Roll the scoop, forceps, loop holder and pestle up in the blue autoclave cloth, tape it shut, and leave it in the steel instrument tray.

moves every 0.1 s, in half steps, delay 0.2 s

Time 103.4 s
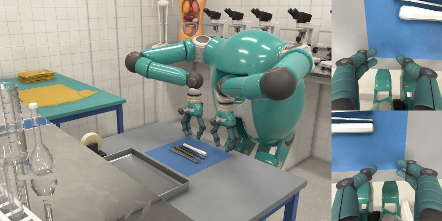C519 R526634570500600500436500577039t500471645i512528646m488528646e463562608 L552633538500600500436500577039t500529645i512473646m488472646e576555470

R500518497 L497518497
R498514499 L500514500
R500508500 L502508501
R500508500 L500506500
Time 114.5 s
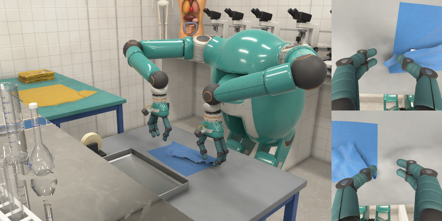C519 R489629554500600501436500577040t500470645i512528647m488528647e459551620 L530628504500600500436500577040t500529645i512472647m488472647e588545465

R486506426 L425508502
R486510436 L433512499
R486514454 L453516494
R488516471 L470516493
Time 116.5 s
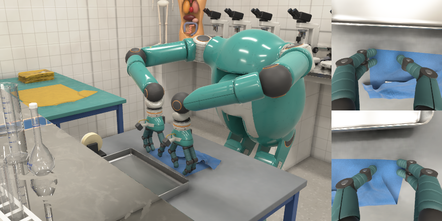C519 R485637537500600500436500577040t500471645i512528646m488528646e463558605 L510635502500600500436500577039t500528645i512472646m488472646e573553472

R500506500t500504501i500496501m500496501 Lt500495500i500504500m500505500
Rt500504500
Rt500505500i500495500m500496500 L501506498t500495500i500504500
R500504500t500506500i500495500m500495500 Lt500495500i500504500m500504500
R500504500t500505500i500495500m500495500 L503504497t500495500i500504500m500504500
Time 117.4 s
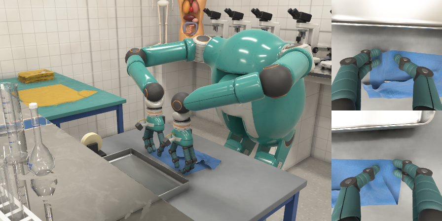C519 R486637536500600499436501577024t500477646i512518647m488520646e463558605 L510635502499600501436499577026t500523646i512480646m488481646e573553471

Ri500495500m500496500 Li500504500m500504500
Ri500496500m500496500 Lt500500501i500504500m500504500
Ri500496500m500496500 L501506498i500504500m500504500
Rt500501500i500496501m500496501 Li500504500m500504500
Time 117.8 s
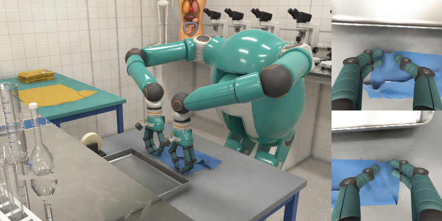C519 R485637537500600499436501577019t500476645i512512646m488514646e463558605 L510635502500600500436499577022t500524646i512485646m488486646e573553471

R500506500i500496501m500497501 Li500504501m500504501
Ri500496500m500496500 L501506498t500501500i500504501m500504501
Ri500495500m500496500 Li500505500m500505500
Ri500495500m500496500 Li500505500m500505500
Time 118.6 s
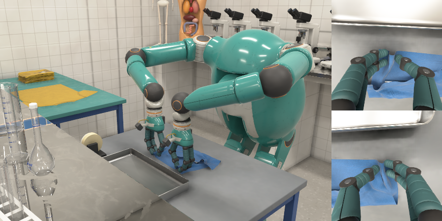C519 R486637536500600499436501577009t500477645i512502646m488505646e463558605 L510635502500600500436500577012t500525646i512496647m488496647e573553471

R499506502m500496500 L500506500t500493498i500502498m500503498
Rt500504499i500499499m500499499 Lt500489497i500505497m500505497
Rt500508498i500496498m500497498 Lt500489497i500506497m500506497
Rt500511497i500494497m500496498 L503504497
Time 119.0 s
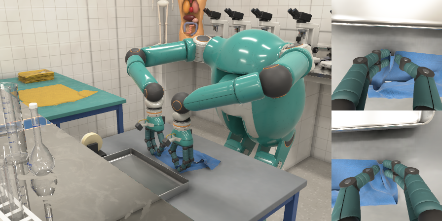C519 R486637536500600499436501577006t500477645i512500646m488501646e463558605 L510635502500600501436499577004t500521644i512500645m488501645e573553472

Lt500495499m500503499
Ri500496499m500497499 L503504497t500495499i500502500
Rt500506498m500498499 Lm500503499
R499506502 L501506498
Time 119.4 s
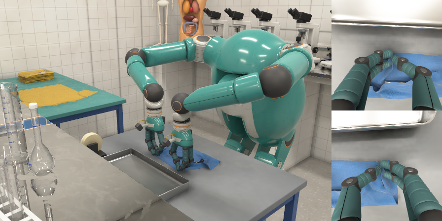C519 R486637536500600499436501577000t500483644i512495644m488497644e463558605 L510636502500600500436499577000t500516644i512504644m488503645e573553471

Lt500494498i500502499
Lm500504499
R497506503m500498500 L503506497
hold
Li500503499
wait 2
R502496504496500507500 L509496505494500508500
R508484506490500515500 L515484513487500515500
R514470509482500521500t500506498 L522470521483500520500
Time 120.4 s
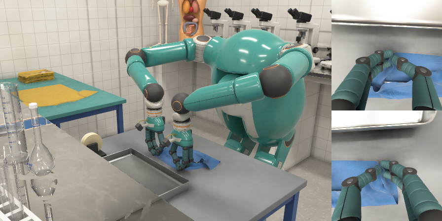C519 R486637536499600498436501577000t500483644i512495644m488497644e463558605 L510635503498600499436499577000t500517644i512504644m488504645e574553471

R518466513479500525500 L523466525481500523500
R521472518479500525500m500498499 L528472526478500526500
R527478520477500525500 L529478527480500527500
R528484523477500525500 L531484529480500527500
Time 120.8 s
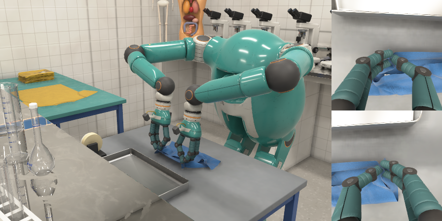C519 R489631539482597484435501576000t500483644i512495645m488497644e462554609 L515629507481597485436499577000t500516644i512504644m488504645e578547469

R529492524478500526500 L531490526480500527500t500494498
R528500523478500526500 L531498526480500527500
R527508520477500525500 L529506524478500526500e475528511
R521514518477500525500 L528514526478502526500
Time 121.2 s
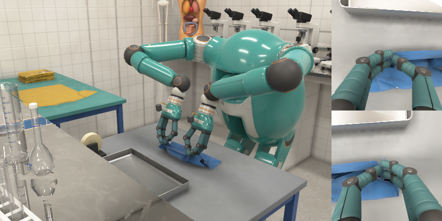C519 R495628544462586466435501576000t500484644i512495645m488497644e462557610 L522627513460586469437498577000t500516644i512504644m488504645e578550469

R520518517478500523500e514544478 L526518525481502526500
R517516514482500521500t500506498e515538476 L523518519484500523500
R515516510485498518500e515528473 L518516515486500520500e468538525
R508512506491500511500e508514481 L511512509491500511500e476518519
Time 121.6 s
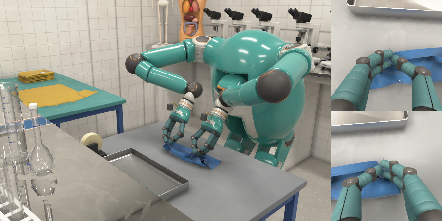C519 R499631547449573454434502576000t500484644i512496645m488497644e464566605 L527630517445573458438498578000t500516644i512504644m488504645e572559473

hold
hold
hold
hold
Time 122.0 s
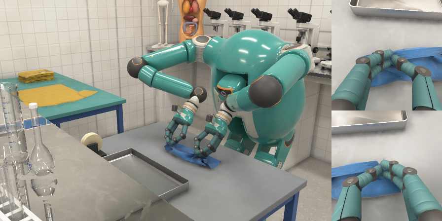C519 R500632547447570452434502575000t500484644i512496645m488497644e465568603 L528631518443570456438498578000t500516644i512504644m488503645e569562475

hold
Lt500497499i500496501m500496500
Lt500503501i500483503m500483502
Lt500508502i500481502m500475502
Li500480501m500480501
Li500485500m500487500
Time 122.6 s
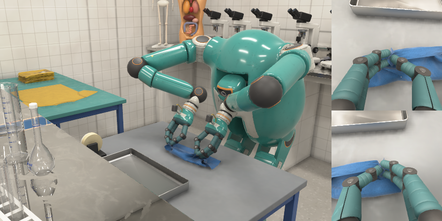C519 R500632547447570452434502575000t500484644i512496645m488497644e465568603 L528631518443570456438498578011t500519645i512492646m488490646e569562475

Lt500502500
hold
Lt500503500i500496500m500496500
L505494504501500498500t500505500i500494500m500495500e493490502
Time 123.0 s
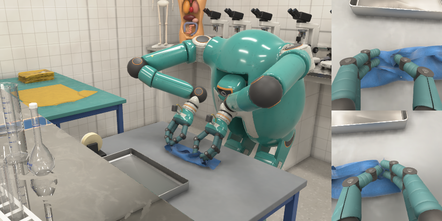C519 R500632547447570452434502575000t500484644i512496645m488497644e465568603 L528631518443570456438498578029t500524646i512478646m488477647e569562475

L510488506502498494500m500495500e488478505
L514484509506496487500t500503500i500497500m500497500e487460503
L512478507510494479500e496452499
L509476505515496476500e513450487
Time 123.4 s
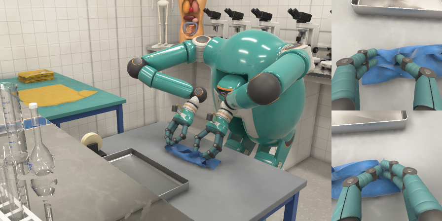C519 R500632547447570452434502576000t500484644i512496645m488497644e465568603 L529629519447573457437499577039t500528646i512472646m488472647e567557476

L505474504519500474500e529450478
L494476500523502472500e540460474
L483478499525502474500
L471482497525500474500
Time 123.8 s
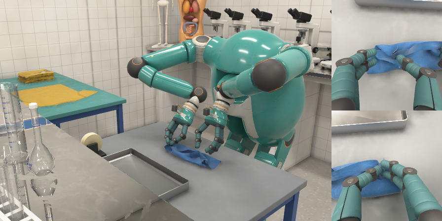C519 R500632547447570452434502575000t500484644i512496645m488497644e465567603 L530623520465588470436501577040t500529646i512472646m488472647e572547472

L460484495524500471500
L451492487523500470500
L447500476523500472500
L446510465523500475500
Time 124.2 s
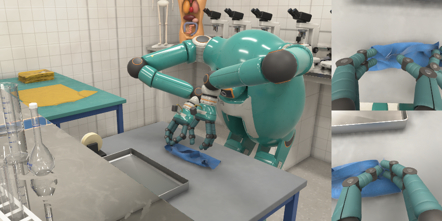C519 R500632547447570452434502576000t500484644i512496645m488497644e465568603 L523621519482597484436501577040t500529646i512472646m488472647e575542471

L448522462521500475500
L463536472514500483500
L483544486508500491500
L507536504
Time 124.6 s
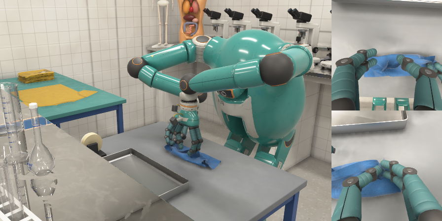C519 R500632547447570452434502576000t500484644i512496645m488497644e465568603 L513625513498600499436500577040t500529646i512472646m488472647e572546472

L524524518
L537508528
L538496532
L537492531e505486497
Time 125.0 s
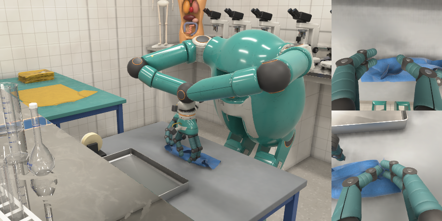C519 R500632547447570452434502575000t500484644i512496645m488497644e465568603 L517630516500600500436500577040t500529646i512472646m488472647e573550472

L534494528
L528500523
L520506517
L511506509
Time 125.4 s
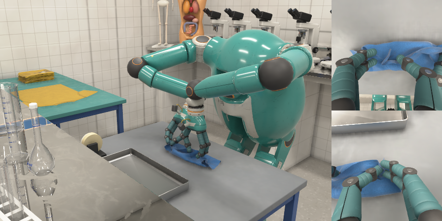C519 R500632547447570452434502575000t500484644i512496645m488497644e465568603 L524629522499600500436500576040t500529646i512472646m488472647e574548471

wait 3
Rt500505499i500500499m500500499
Rt500499500i500511501m500511501
Rt500494501i500522502m500520502
Rt500491501i500520501m500524502
